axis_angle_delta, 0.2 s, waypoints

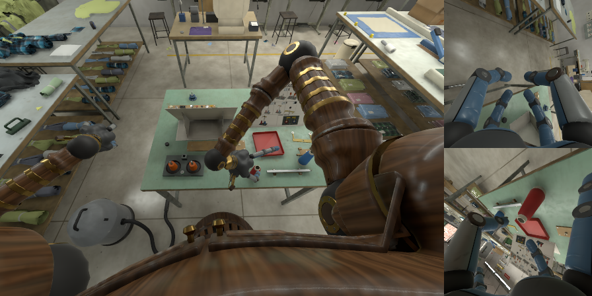R 376 -230 188, 11 -69 -72, 99 17 0, 62, tips 0 -41 178, 145 0 158, 0 40 178, -145 0 158. L 662 482 267, 73 30 -61, 44 47 77, 44, tips 0 32 179, 32 0 178, 0 -32 179, -32 0 179. Base. Head -11 58. Camera 103 -11 870, 51 -11 -85, -20 -98 0

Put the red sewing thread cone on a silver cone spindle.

right position: 0.0 0.0 -0.1; rotation: 0.95 -0.12 -0.28 0.4; gripper: 6.2; thumb: 0.0 0.0 0.1; index: 0.1 0.0 -0.1; middle: 0.0 0.1 0.0; ring: 0.0 0.0 0.0
left position: 0.0 0.0 0.0; rotation: 0.24 -0.36 -0.90 0.7; gripper: 4.4; thumb: 0.0 0.1 0.0; index: 0.0 0.0 0.0; middle: 0.0 0.0 0.0; ring: 0.0 0.0 0.0
base: 0.0 0.1 0.0
head: -0.1 0.0
